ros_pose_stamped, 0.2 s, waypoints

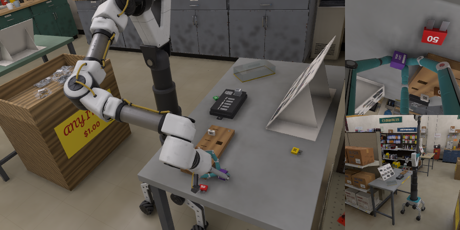R 496 -380 903, 11 63 -77, -97 24 6, 20, tips 0 -30 200, 13 3 199, 2 5 197. Base. Camera 833 -1005 1636, -52 65 -55, 83 54 -15
pose: {position: {x: 0.4957, y: -0.3798, z: 0.9034}, orientation: {x: -0.570, y: 0.748, z: 0.231, w: 0.249}}
gripper: {position: 0.0202}
thumb: {thumb_x: 0.0000, thumb_y: -0.0302, thumb_z: 0.1999}
index: {index_x: 0.0132, index_y: 0.0034, index_z: 0.1987}
middle: {middle_x: 0.0016, middle_y: 0.0055, middle_z: 0.1965}
base: {forward: 0.0000, left: 0.0000, turn_left: 0.000}

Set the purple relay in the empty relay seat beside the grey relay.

pose: {position: {x: 0.4950, y: -0.3805, z: 0.9014}, orientation: {x: -0.570, y: 0.748, z: 0.232, w: 0.248}}
gripper: {position: 0.0052}
thumb: {thumb_x: 0.0000, thumb_y: -0.0130, thumb_z: 0.1959}
index: {index_x: 0.0184, index_y: -0.0041, index_z: 0.1982}
middle: {middle_x: 0.0045, middle_y: -0.0065, middle_z: 0.1931}
